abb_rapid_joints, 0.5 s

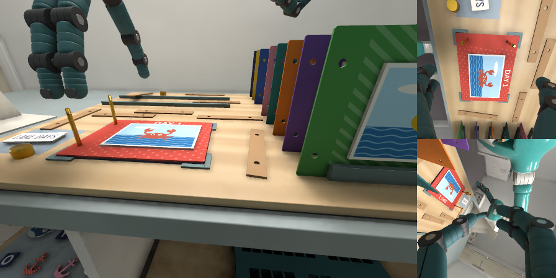R joints 121 48 -84 60 -9 97 66, 495 -8 1003, -69 65 -31, -44 -4 89, 27, tips 0 -23 145, 12 22 147, -12 22 146. L joints 137 85 -95 136 -74 77 84, 380 189 878, 2 -4 -100, 99 13 1, 126, tips 0 81 142, 12 -79 143, -12 -79 144. Torso joints 344. Base. Head 13 25. Camera 179 21 897, 88 21 -42, 23 -97 0
T_ROB_R: MoveAbsJ [120.9,48.0,-84.1,60.2,-8.8,97.1,65.5], vmax, fine, tool0;
T_ROB_R: g_MoveTo 27.5;
T_ROB_R: Set_thumb [0.0,-22.8,145.2];
T_ROB_R: Set_index [11.5,21.9,146.7];
T_ROB_R: Set_middle [-11.5,21.7,146.5];
T_ROB_L: MoveAbsJ [136.7,85.2,-94.7,135.6,-73.6,76.7,83.7], vmax, fine, tool0;
T_ROB_L: g_MoveTo 126.1;
T_ROB_L: Set_thumb [0.0,81.0,142.3];
T_ROB_L: Set_index [11.5,-79.0,143.5];
T_ROB_L: Set_middle [-11.5,-79.2,143.6];
Set_torso [343.7];
Set_base [0.0,0.0,0.0];
Set_head [13.3,24.9];

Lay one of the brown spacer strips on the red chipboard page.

T_ROB_R: g_MoveTo 27.8;
T_ROB_R: Set_index [11.5,22.0,146.7];
T_ROB_R: Set_middle [-11.5,21.6,146.4];
T_ROB_L: MoveAbsJ [139.9,85.1,-97.7,135.3,-72.4,76.0,83.1], vmax, fine, tool0;
T_ROB_L: Set_thumb [0.0,81.3,142.0];
T_ROB_L: Set_index [11.5,-79.1,143.4];
T_ROB_L: Set_middle [-11.5,-79.2,143.5];
